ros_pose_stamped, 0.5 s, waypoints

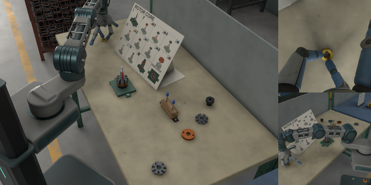R 717 233 24, 0 0 -100, -4 100 0, 15, tips 0 -18 157, 124 0 138, 0 16 157, -124 0 138. Base. Camera -470 -881 1024, 60 43 -67, 58 -81 0
pose: {position: {x: 0.7167, y: 0.2335, z: 0.0241}, orientation: {x: -0.018, y: 1.000, z: 0.002, w: 0.001}}
gripper: {position: 0.0149}
thumb: {thumb_x: 0.0000, thumb_y: -0.0180, thumb_z: 0.1572}
index: {index_x: 0.1242, index_y: 0.0000, index_z: 0.1379}
middle: {middle_x: 0.0000, middle_y: 0.0159, middle_z: 0.1575}
ring: {ring_x: -0.1243, ring_y: 0.0000, ring_z: 0.1379}
base: {forward: 0.0000, left: 0.0000, turn_left: 0.000}

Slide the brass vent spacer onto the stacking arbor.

gripper: {position: 0.0000}
thumb: {thumb_x: 0.0000, thumb_y: -0.0080, thumb_z: 0.1529}
index: {index_x: 0.1172, index_y: 0.0000, index_z: 0.1439}
middle: {middle_x: 0.0000, middle_y: -0.0003, middle_z: 0.1494}
ring: {ring_x: -0.1173, ring_y: 0.0000, ring_z: 0.1439}
